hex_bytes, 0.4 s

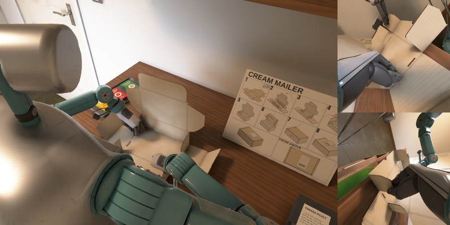R -27 783 564, 26 85 45, -86 0 51, 0, tips 16 39 124, 21 51 126, 6 51 124. L -169 828 782, 12 98 18, -86 1 51, 0, tips 15 -39 123, 21 -51 125, 3 -51 125. Base. Camera 847, -2 68 74, 100 3 0

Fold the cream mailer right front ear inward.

74680486B7FAB037FFFFF800800800800800800800800800800800800800800800FFF800800800800800800800800800800800800
